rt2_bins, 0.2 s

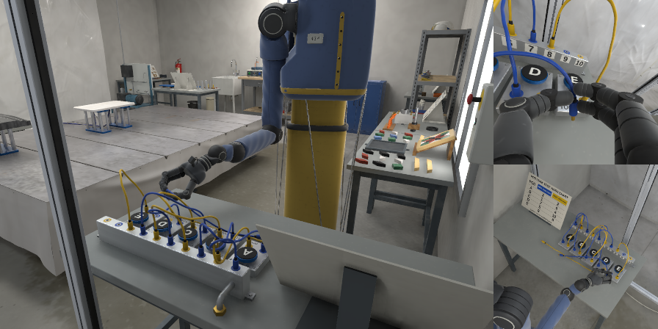R 625 -578 103, 72 -58 -39, -48 -81 34, 2, tips 0 -15 159, 15 5 161, -15 13 160. Base. Camera 1641 -108 605, -93 -15 -34, -16 99 0

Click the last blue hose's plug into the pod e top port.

0 134 124 127 135 101 122 255 128 128 128 128 128 128 128 128 128 128 128 128
